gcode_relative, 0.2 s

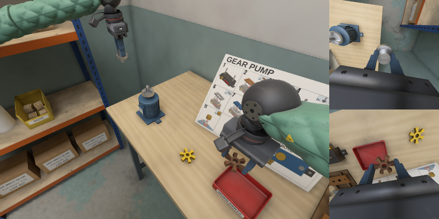R 647 20 121, 0 1 -100, -13 99 1, 54. L 559 618 237, 0 0 -100, 0 100 0, 33. Camera 378 -70 520, 36 63 -68, 86 -51 -2

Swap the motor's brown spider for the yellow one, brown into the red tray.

T1 G91 G1 X4.9 Y-30.0 Z-25.3 A0.0 B0.0 C0.0 S47.9
T2 G91 G1 X-0.4 Y0.1 Z0.2 A0.0 B0.0 C0.0 S0.0
